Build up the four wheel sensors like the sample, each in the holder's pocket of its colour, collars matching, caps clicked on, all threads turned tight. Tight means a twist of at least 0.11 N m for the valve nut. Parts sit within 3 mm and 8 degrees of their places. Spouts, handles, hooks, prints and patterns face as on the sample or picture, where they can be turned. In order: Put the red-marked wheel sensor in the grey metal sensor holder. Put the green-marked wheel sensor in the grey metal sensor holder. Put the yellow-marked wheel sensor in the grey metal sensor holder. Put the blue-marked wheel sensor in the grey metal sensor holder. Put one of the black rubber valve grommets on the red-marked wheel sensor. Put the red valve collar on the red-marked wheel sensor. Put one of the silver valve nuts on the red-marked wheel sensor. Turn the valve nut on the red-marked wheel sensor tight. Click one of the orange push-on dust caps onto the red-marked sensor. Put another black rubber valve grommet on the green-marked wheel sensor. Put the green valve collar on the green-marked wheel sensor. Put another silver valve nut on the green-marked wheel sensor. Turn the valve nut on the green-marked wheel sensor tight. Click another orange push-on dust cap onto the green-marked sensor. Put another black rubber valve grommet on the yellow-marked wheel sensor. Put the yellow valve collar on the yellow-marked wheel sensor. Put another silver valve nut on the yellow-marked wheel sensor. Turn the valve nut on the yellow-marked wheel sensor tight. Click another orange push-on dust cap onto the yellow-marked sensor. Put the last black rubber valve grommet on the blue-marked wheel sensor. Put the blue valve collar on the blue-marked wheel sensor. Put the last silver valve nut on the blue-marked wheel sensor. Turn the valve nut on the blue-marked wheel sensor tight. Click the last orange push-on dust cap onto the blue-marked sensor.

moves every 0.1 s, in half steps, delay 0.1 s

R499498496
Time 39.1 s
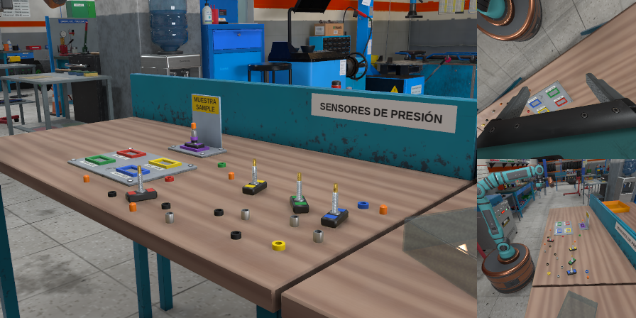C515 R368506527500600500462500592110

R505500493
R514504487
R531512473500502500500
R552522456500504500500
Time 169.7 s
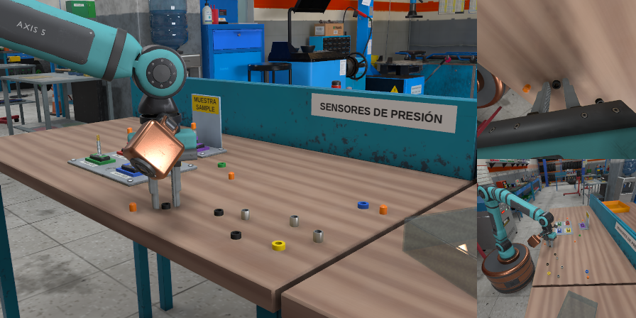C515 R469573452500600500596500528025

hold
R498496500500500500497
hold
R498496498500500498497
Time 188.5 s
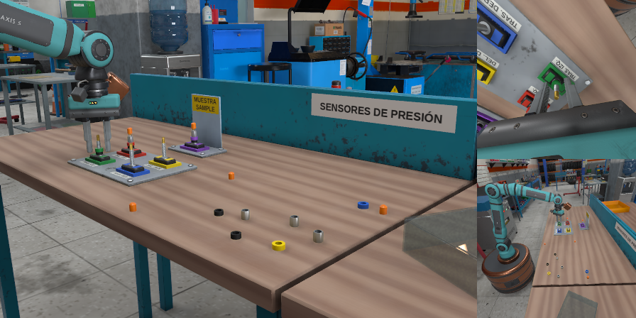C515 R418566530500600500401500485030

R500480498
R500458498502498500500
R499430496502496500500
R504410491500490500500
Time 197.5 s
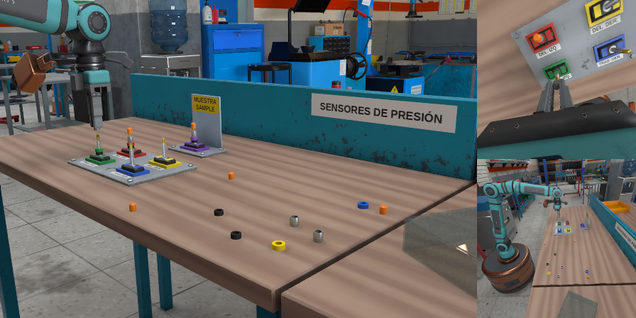C515 R418551530500600500556500417012

hold
R498498498
R499498496
hold
R499498494
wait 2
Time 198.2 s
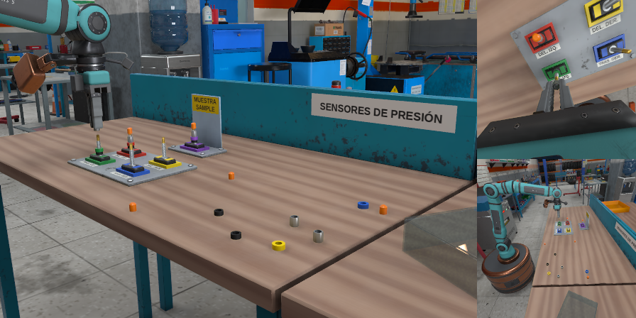C515 R418552530500600500556500417012

hold
R500504500
R500512500
R500524500
R500530498
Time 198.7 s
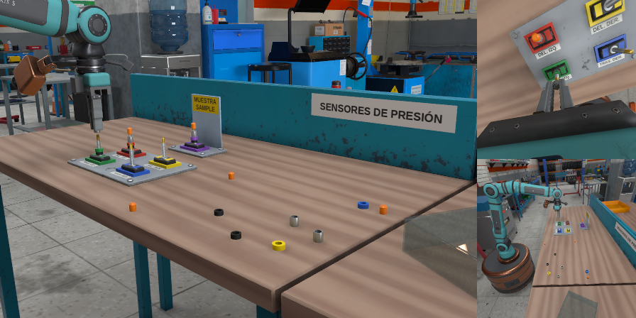C515 R418553530500600500556500417012

R500536498
R500536498
R500530498
R500520498
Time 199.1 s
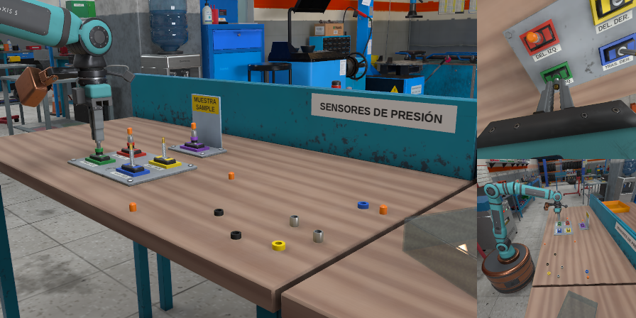C515 R418560530500600500556500417012

R499508496
hold
hold
R500502498500546500500
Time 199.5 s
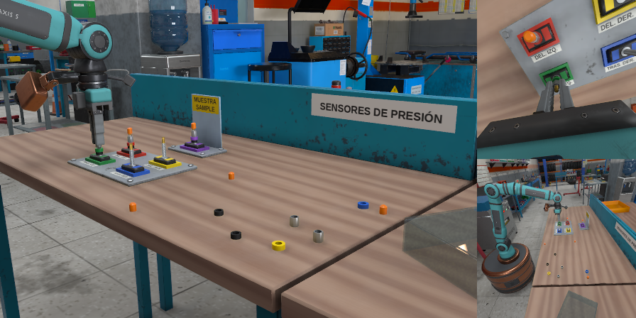C515 R418561530500600500556500417012

R500502498500592500500
R500502498500626500500
R500502498500634500500
R500502498500636500500
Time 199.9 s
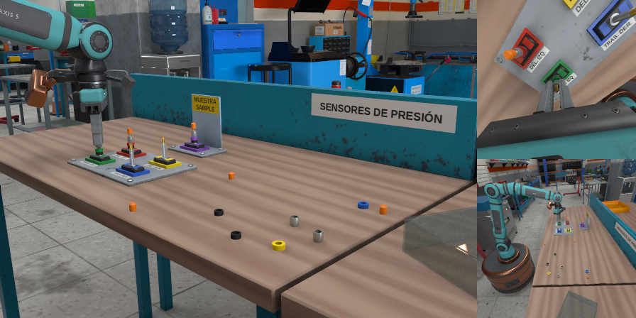C515 R418561530500600500506500400012

R500502498500636500500
R500502498502636500500
R500502498502636500500
R498502498502636500500
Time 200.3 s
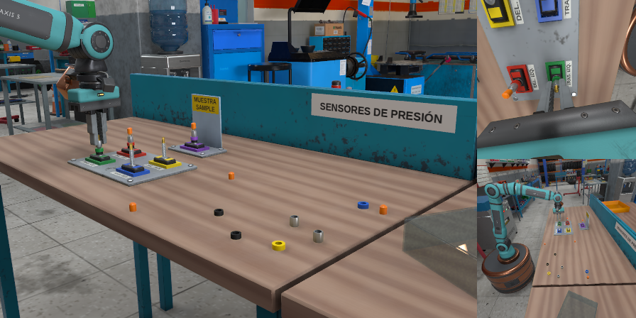C515 R418561530500600500430499429012

R498502498500636500500
R498502498500636500500
R500502498500636500500
R500502498500636498500
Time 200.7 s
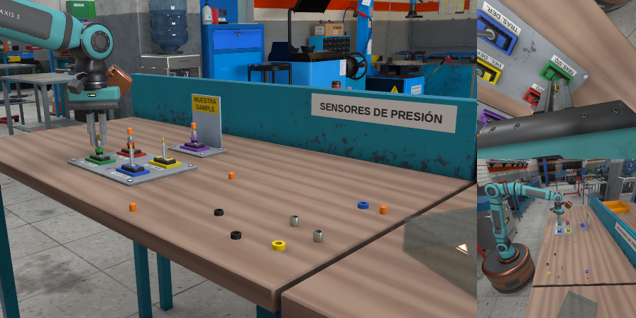C515 R418561530499600500400499504012

R500500498500636498500
R500500498500636498500
R500500498500636500500
R497500496500636500500
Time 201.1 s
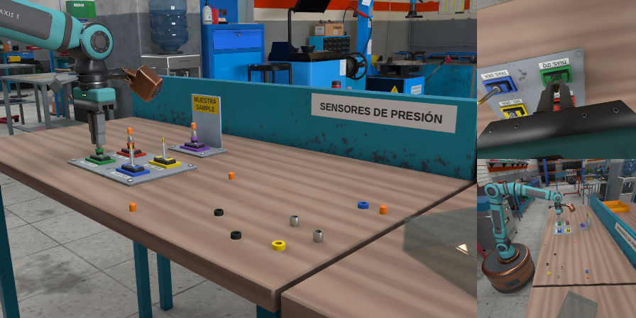C515 R418561530500600500428500569012

R497500496500636500500
R497500496500636500500
R500500498500636500500
R500500498500636500500
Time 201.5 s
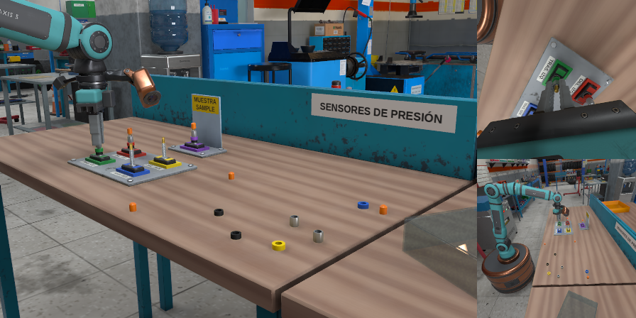C515 R418562530500600500502500600012

R500500498498634500500
R500500498500634500500
R500500498500636502500
R500500498500636502500
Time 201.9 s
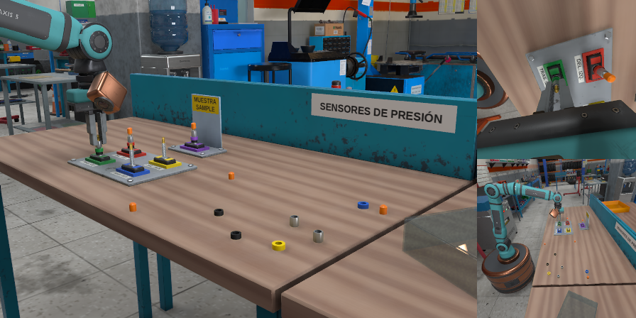C515 R418562530500600500581500558012

R500500498500636502500
R500500498500636500500
R500500498500628500500
R500500498500590500500
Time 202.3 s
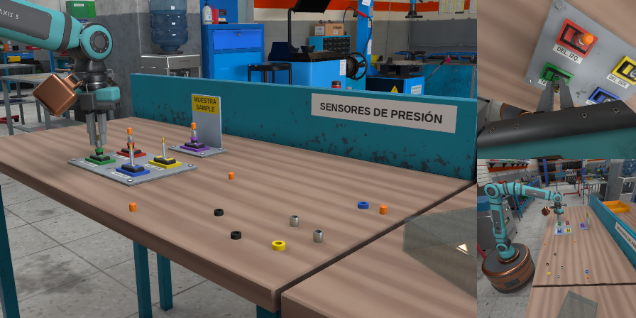C515 R418562530500600500598500479012

R500500498500546502500
hold
hold
hold
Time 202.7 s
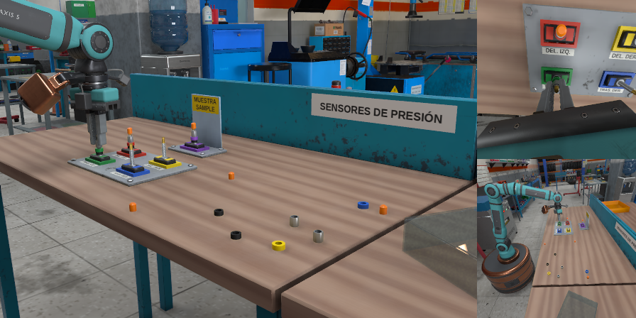C515 R418562530500600500587500451012

R500500498500500500510
R500500498500500500509
hold
hold
R497494496500492498500
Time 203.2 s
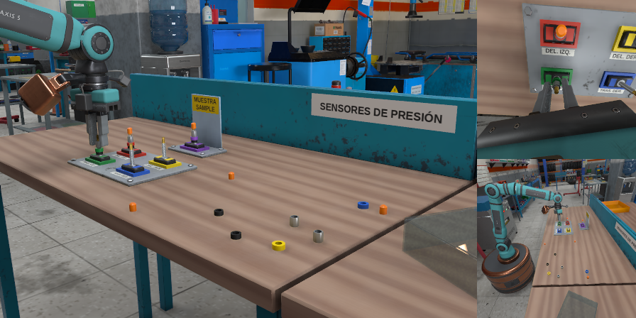C515 R418562530499600500587500451021

R497494496500454500500
R498496498500412500500
R500498498500380500500
R500498498502370500500
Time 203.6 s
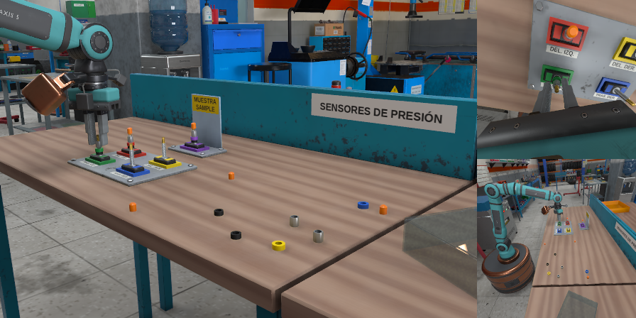C515 R418562530500600500596500473021

R500496498502366500500
R500496498500366500500
R500496498500366498500
R500498498500366498500
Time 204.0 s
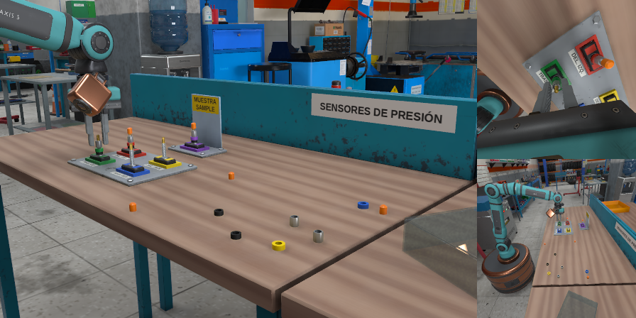C515 R418562530499600500586501552021

R497496496502366500500
R497496496502366500500
R500496498502368500500
R500496498502368498500
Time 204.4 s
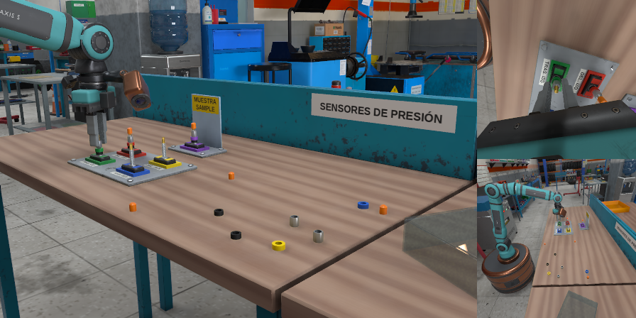C515 R418562530499600500520500598021

R500498498502368500500
R497498496500366500500
R500498498500366500500
R500496498502366500500
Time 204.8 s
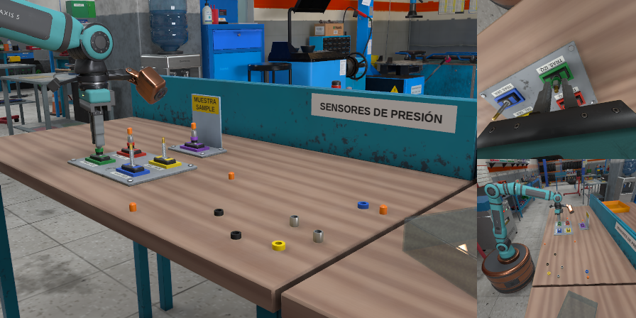C515 R418562530500600500442500582021

R500496498502368500500
R499496496502368500500
R500498498500368500500
R500498498500366500500
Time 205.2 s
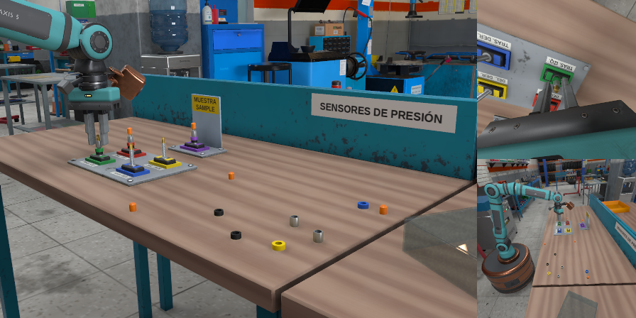C515 R418562530500600500401500513021

R500498498500366502500
R500496498500366502500
R500496498500368502500
R498496498500368500500
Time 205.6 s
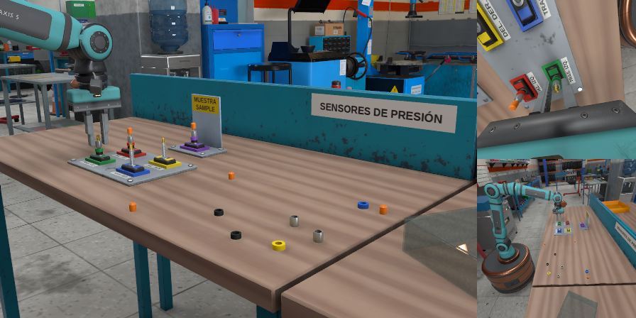C515 R418562530500600500423500436021

R498496498500366500500
R500496498500366500500
R500498498500366500500
R500498498500374500500
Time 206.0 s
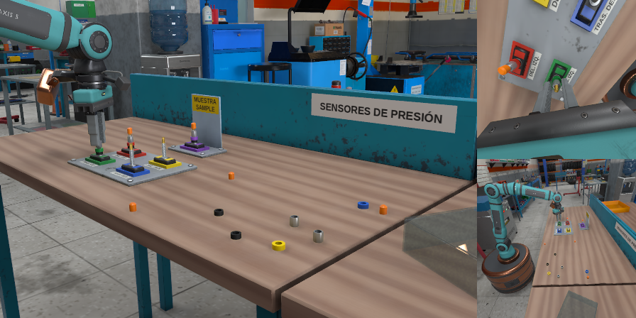C515 R418561530500600500495500400021

R499498496500412500500
hold
hold
hold
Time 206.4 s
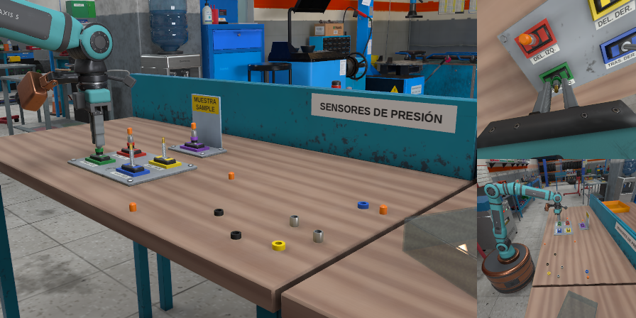C515 R418562530500600501551501414021

R498496498
hold
hold
hold
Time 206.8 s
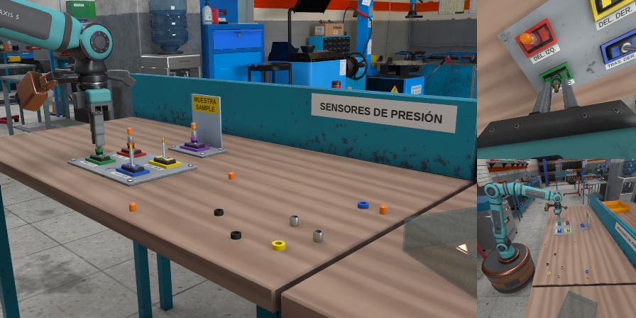C515 R418562530500600500551500414021

R500496498
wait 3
R500496498500500500479
hold
hold
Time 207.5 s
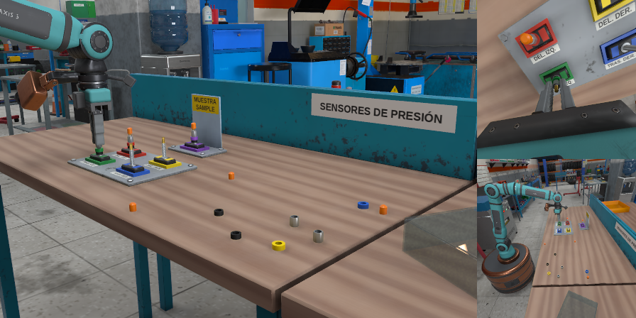C515 R418561530500600500551500414014

hold
R497498496500524500500
R497498496500568500500
R500498498500608500500
R500498498500626500500
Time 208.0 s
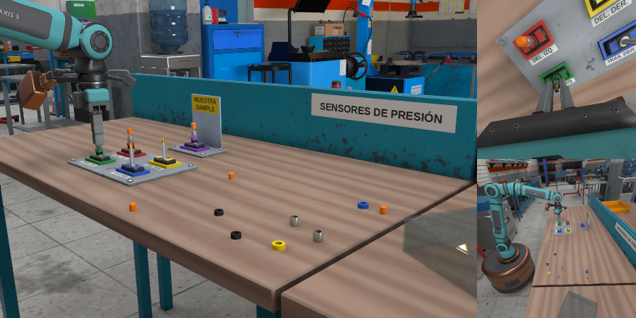C515 R418561530500600500544500410014

R500498498500632500500
R500498498500632500500
R498498498502634500500
R497498496502634500500
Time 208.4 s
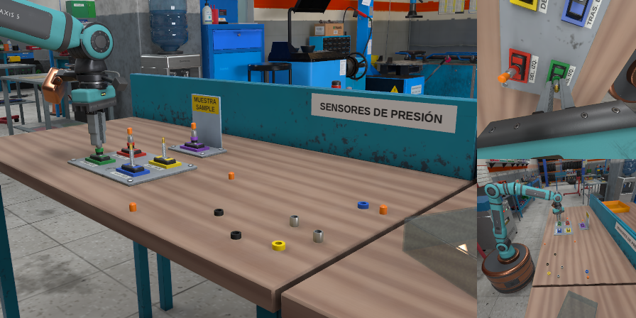C515 R418561530500600500470499405014

R497498496502634500500
R499498496500632500500
R500498498500632500500
R500498498500632500500
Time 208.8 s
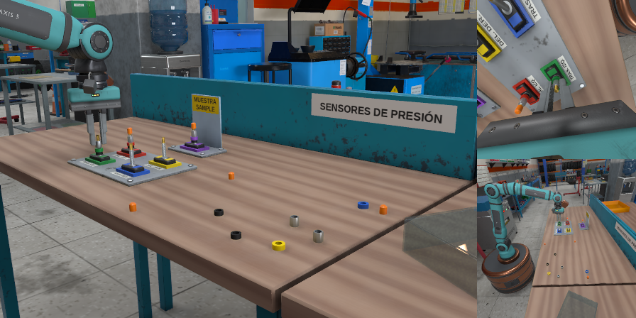C515 R418561530500600500406500467014

R500498498500634498500
R500498498500634498500
R498498498500634500500
R498498498500632500500
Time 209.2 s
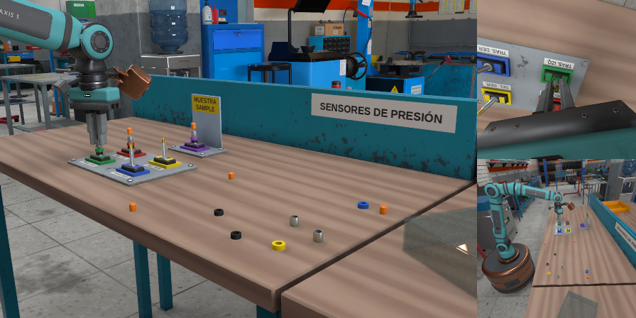C515 R418561530500600500412500547014

R498498498500632500500
R500498498500634500500
R500498498500634500500
R500498498500634500500
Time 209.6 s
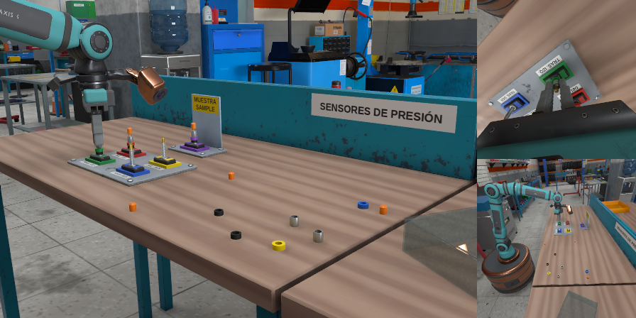C515 R418561530500600500474500596014

R500498498498632500500
R500498498498632500500
R500498498500634500500
R500498498500634500500
